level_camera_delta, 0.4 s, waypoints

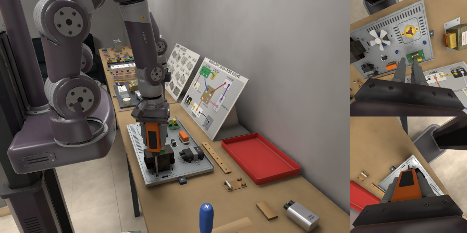R -76 417 667, 0 100 0, -98 0 19, 47. L -73 407 992, 0 100 0, 19 0 98, 19. Base. Camera 568, -1 45 89, 100 3 0

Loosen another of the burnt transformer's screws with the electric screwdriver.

R500506498500500500490 L500500500500500500500 B500500500
